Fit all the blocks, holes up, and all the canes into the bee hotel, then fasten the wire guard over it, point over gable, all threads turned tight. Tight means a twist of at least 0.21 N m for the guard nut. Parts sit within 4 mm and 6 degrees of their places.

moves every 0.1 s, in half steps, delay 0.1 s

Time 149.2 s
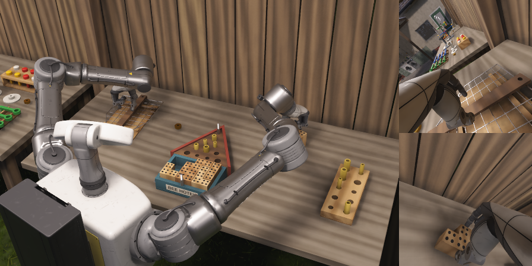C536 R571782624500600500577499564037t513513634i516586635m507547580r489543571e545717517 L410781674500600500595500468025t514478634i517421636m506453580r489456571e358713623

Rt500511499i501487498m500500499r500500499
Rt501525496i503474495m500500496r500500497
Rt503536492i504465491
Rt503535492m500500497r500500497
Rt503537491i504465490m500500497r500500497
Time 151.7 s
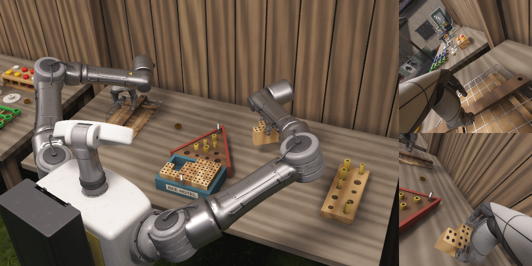C536 R543766613500600501485499599035t513515634i517583635m507549568r489547560e554711500 L410781674500600500595500468025t514478634i517421636m506453580r489456571e358713623

R459492483501460502500t503537491e500512511
R459492483501462502500t503537491
R459492481498462501500t503537491
R459492481498460501500t504537491
R459492481500460500500t504537491
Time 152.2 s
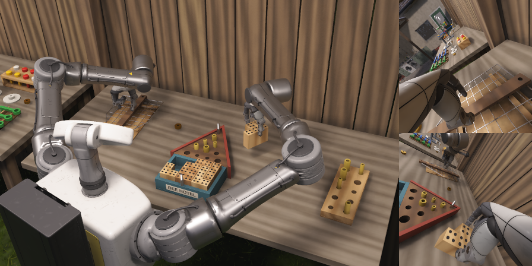C536 R532765609500600500451500587035t513515634i517583635m507549568r489547560e554713500 L410781674500600500595500468025t514478634i517421636m506453580r489456571e358713623

R459492483500460500500t504537491
R459492483498462501500t504537491
R459490483499462503500t504537491
R459490481499460503500t504537491e488510526
R459492481500460500500t504537491e487508528
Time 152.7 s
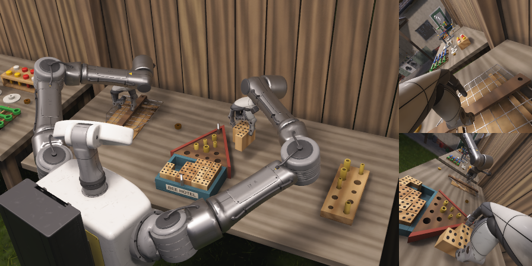C536 R522763605499600500424499565035t513515634i517583635m507549568r489547560e554717504 L410781674500600500595500468025t514478634i517421636m506453580r489456571e358713623

R459492481500462500500t504537491e487510528
R459492481498462501500t504537491e484510532
R459492483498460501500t504537491e481510535
R459492483500460500500t504537491e481510535
R459492483500462500500t504537491e480506533
